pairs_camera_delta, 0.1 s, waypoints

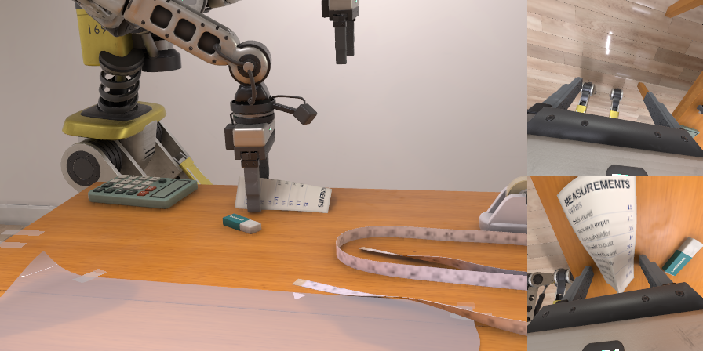R -8 30 1060, 6 95 30, -15 30 -94, 82. L 170 -253 1389, 6 95 30, -25 30 -92, 110. Camera 357, -6 -95 -30

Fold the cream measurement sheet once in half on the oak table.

R: position x=+6 y=-1 z=-1 rotation rx=+0.1 ry=+0.3 rz=+0.1 grip=+23 | L: position x=+0 y=+0 z=+0
